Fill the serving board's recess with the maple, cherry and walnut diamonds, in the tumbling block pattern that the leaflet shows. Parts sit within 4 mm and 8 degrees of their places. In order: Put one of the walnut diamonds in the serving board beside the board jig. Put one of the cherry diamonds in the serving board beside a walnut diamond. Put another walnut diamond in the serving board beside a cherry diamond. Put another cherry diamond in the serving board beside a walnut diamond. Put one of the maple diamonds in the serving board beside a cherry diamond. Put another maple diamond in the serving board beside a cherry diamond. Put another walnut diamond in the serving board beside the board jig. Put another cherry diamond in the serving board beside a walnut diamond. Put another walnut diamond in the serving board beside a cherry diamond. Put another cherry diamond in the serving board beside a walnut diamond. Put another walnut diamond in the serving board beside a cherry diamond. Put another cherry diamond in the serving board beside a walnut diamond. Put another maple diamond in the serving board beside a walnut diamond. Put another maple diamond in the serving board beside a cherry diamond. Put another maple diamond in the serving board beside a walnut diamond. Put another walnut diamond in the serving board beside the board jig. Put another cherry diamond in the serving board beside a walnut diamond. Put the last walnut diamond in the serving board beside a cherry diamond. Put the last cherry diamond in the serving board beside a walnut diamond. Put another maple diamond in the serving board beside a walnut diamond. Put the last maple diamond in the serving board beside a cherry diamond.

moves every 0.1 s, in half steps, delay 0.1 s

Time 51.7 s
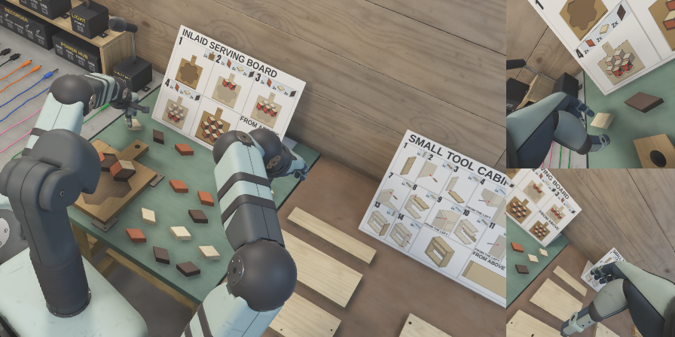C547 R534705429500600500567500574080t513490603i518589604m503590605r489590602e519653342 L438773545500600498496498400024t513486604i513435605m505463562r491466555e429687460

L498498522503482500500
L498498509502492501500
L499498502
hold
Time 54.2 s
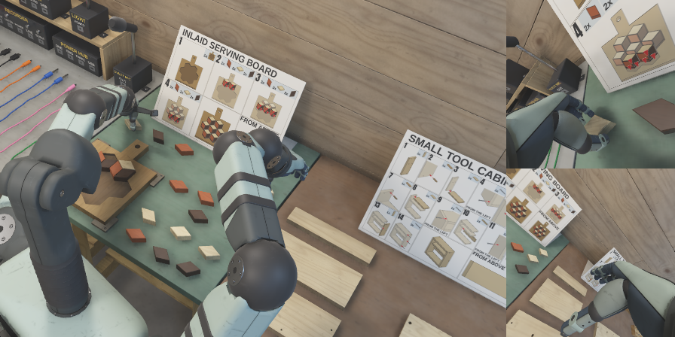C547 R534705429500600500567500574080t513490603i518589604m503590605r489590602e519653342 L438784550500600500509500400020t513483604i513438605m505463562r491466555e431697464

Lt500496500i500504500
Lt500501500i500501500
Lt500495499i501505499m500500499
Lt500490498i501511498m500500497r500500497
Lt501486497i502514497
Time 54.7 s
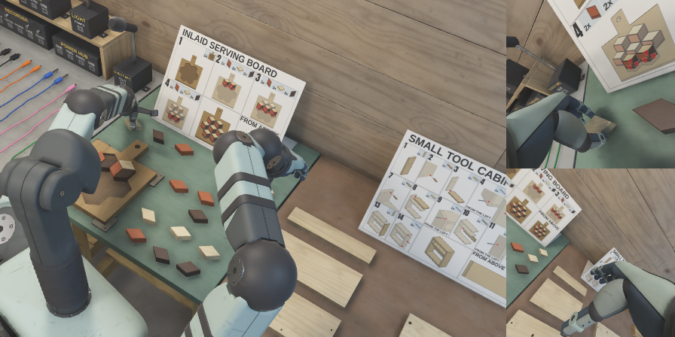C547 R534705429500600500567500574080t513490603i518589604m503590605r489590602e519653342 L438784550500600500509500400016t513481604i513441605m505463561r491466555e431697464

Lm500500497
L500488497t501485496i501514496m500500497r500500498
L500472497i501514496r500500498
L499452489499502502500m500500497r500500498
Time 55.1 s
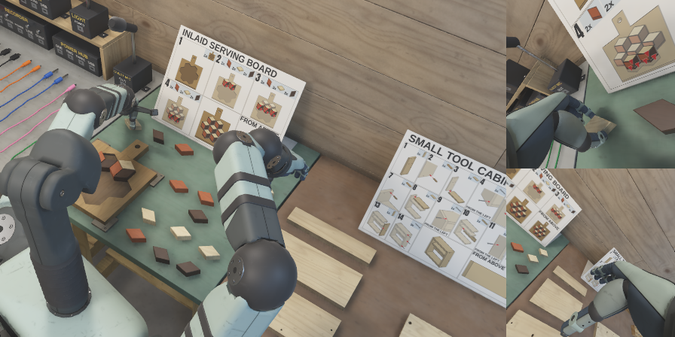C547 R534705429500600500567500574080t513490603i518589604m503590605r489590602e519653342 L438781550500600500509500400015t513480604i512442605m505463558r491466551e430696463

L495436472495504503500r500500498
L488440448493506505500
L482466422491506505500t501486497m500500498r500499498
L479488404489508507500
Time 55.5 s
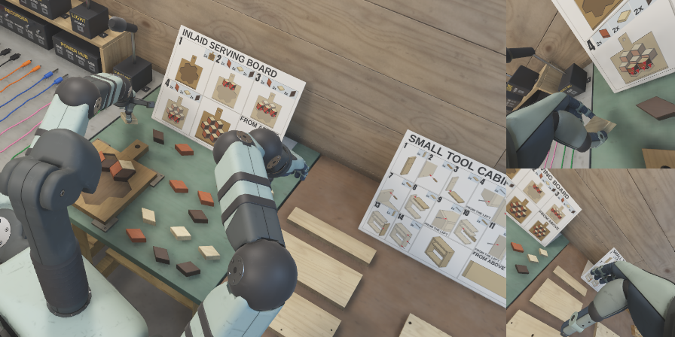C547 R534705429500600500567500574080t513490603i518589604m503590605r489590602e519653342 L435771540497600495505495400015t513480604i512442605m505463555r491466549e429682457

L478498398489508507500
L479500401489506507500m500499498r500499498e507452461
L479500407488506505500e507460464
L482502422491506505500
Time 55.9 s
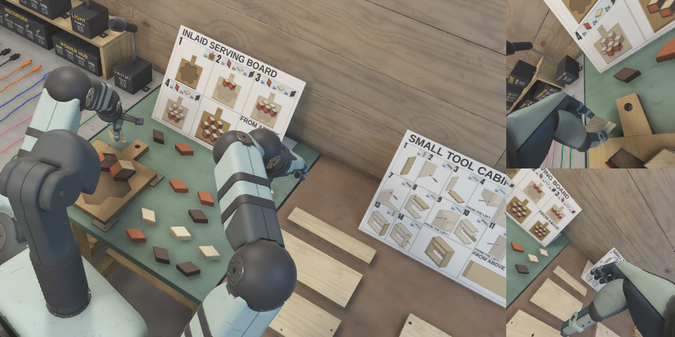C547 R534705429500600500567500574080t513490603i518589604m503590605r489590602e519653342 L431771519493599488500488401015t513480604i512442605m505462553r491464547e429671449

L488510446492504504500
L494512469t501487497i502513497r500499500
L497508487497502500500i502512497
hold
